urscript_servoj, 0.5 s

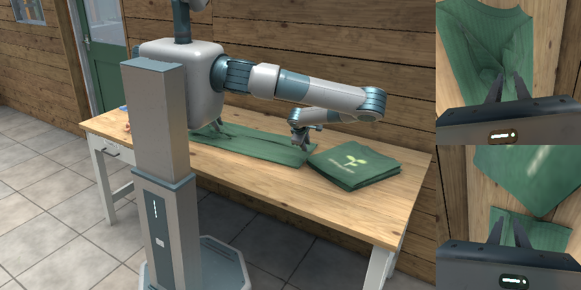R joints 70 66 -114 132 11 -61 4, 512 -321 859, 61 4 -79, -79 -1 -61, 28. L joints 75 32 -121 139 23 -94 35, 453 150 866, 54 5 -84, 84 10 54, 29. Torso joints 784. Base. Camera -888 -863 1648, 70 54 -47, 59 -80 -3
servoj([1.2244, 1.1448, -1.9915, 2.3114, 0.1974, -1.0722, 0.0714]) # right
rq_move(200) # right
servoj([1.3038, 0.5517, -2.1138, 2.4327, 0.4051, -1.6476, 0.6156]) # left
rq_move(197) # left
set_torso([0.784])
set_base([0.000, 0.000, 0.0000])

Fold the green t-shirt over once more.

servoj([1.4764, 1.0502, -1.9088, 2.3778, 0.8809, -1.2552, 0.1218]) # right
rq_move(183) # right
servoj([1.5073, 0.7353, -1.8941, 2.2995, 1.0437, -1.3687, 0.4687]) # left
rq_move(181) # left
